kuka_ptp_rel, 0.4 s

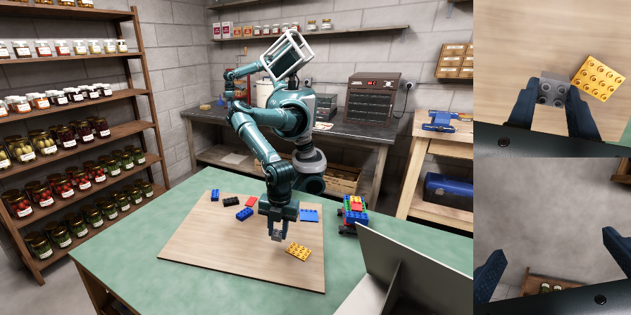R joints -21 131 27 110 -54 78 -146, 396 -309 218, 0 0 -100, 0 100 0, 110. L joints 115 43 96 83 69 71 133, 111 707 70, 1 -1 -100, -96 27 -1, 30. Torso joints 361. Base. Camera 136 1304 597, 13 -90 -41, -99 -13 -5

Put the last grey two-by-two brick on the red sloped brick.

L: PTP_REL {A1 6.77, A2 3.27, A3 -13.27, A4 8.12, A5 -0.39, A6 3.72, A7 -12.56}
L: GRIP(20.4)
